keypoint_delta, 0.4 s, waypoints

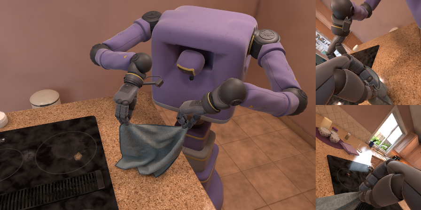R -87 510 627, -10 95 -30, -45 -31 -84, 0, tips 18 33 107, 26 44 107, 7 44 107. L 112 514 621, -10 99 3, 91 10 -41, 0, tips 17 -32 107, 26 -44 107, 7 -44 107. Camera 732, 2 58 81, 100 -3 0

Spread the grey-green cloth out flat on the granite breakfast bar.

R514459427500491472509487471t502527488i500484491m500490495 L526455456491499502489497497t503474488i500517490m500511494
